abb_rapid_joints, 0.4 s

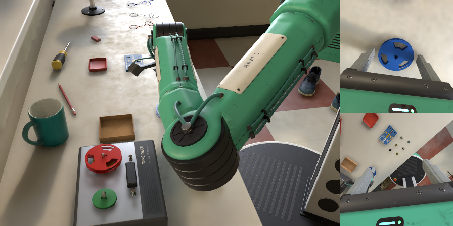R joints 114 6 -91 76 -67 97 -109, 573 72 359, 0 0 -100, 0 -100 0, 110. L joints 31 66 -49 134 65 -93 99, 382 304 17, 1 0 -100, 65 -76 1, 92. Torso joints 536. Camera 56 968 576, 34 -71 -62, -90 -44 1
T_ROB_R: MoveAbsJ [113.9,6.0,-91.1,76.3,-67.2,96.8,-108.6], vmax, fine, tool0;
T_ROB_R: g_MoveTo 110.0;
T_ROB_L: MoveAbsJ [31.1,66.3,-48.9,134.2,64.6,-93.1,99.3], vmax, fine, tool0;
T_ROB_L: g_MoveTo 91.9;
Set_torso [536.0];

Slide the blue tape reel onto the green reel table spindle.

T_ROB_R: MoveAbsJ [113.9,5.9,-91.1,76.3,-67.2,96.9,-108.6], vmax, fine, tool0;
T_ROB_L: MoveAbsJ [30.6,66.2,-49.3,133.9,64.0,-92.5,99.0], vmax, fine, tool0;
T_ROB_L: g_MoveTo 65.7;
